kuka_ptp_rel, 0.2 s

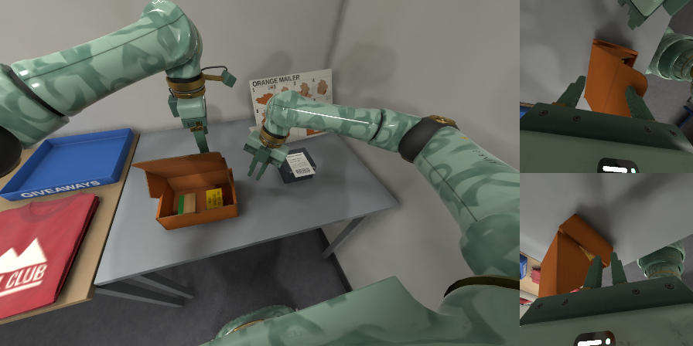R joints 83 38 -79 100 118 -90 121, 486 -99 145, -4 37 -93, -59 -76 -28, 16. L joints 103 9 -82 74 135 -125 16, 531 21 267, 1 1 -100, -100 4 -1, 72. Torso joints 314. Base. Head -16 49. Camera 151 -21 546, 63 -18 -76, -27 -96 0

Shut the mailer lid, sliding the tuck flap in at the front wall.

R: PTP_REL {A1 -6.08, A2 -0.27, A3 3.87, A4 -11.40, A5 10.60, A6 5.64, A7 -4.25}
R: GRIP(56.2)
L: PTP_REL {A1 -0.02, A2 -0.04, A3 0.01, A4 -0.10, A5 -0.02, A6 -0.01, A7 -0.05}
L: GRIP(72.4)
